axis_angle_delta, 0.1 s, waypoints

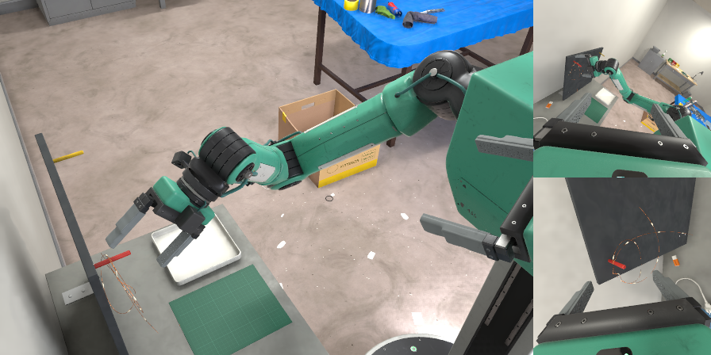R 700 -265 440, 82 6 -57, -57 -4 -82, 110. L 397 46 700, 20 -91 -36, -90 -32 31, 110. Camera 776 281 1074, -36 -64 -68, -87 50 0

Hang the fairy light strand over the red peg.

right position: -3.3 0.3 -0.1; rotation: -0.99 -0.11 0.06 0.1; gripper: 11.0
left position: 0.1 -0.1 0.0; rotation: -0.11 -0.88 0.45 0.1
